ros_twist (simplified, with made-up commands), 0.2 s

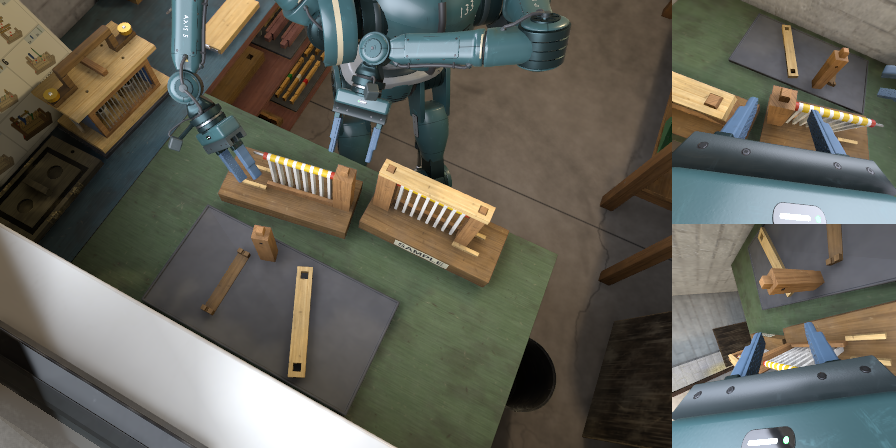R 329 -460 1057, 67 37 -64, -41 -53 -74, 56. L 333 -235 1078, 64 -38 -67, -50 -86 0, 71. Base. Camera 825 -390 1907, -37 10 -92, 22 98 1

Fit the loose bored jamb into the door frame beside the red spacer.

right_twist: {linear: {x: 0.110, y: 0.014, z: 0.041}, angular: {x: -0.44, y: 0.50, z: 0.30}}
right_gripper: {position: 0.056}
left_twist: {linear: {x: 0.000, y: 0.000, z: 0.000}, angular: {x: 0.00, y: 0.00, z: 0.00}}
left_gripper: {position: 0.071}
cmd_vel: {linear: {x: 0.000, y: 0.000}, angular: {z: 0.00}}
